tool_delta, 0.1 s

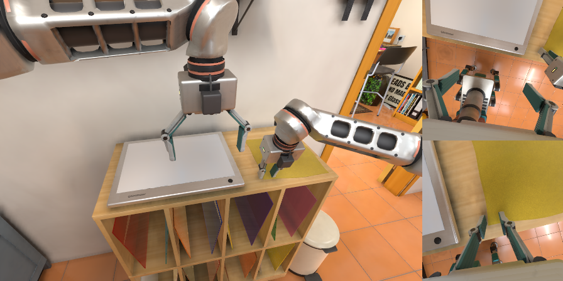R 191 470 473, -2 95 31, 99 -2 13, 32. L -8 280 344, 0 100 0, 98 0 20, 144. Camera 1352, 0 58 82, 100 0 0

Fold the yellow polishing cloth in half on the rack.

R500502503501500500490 L500500500
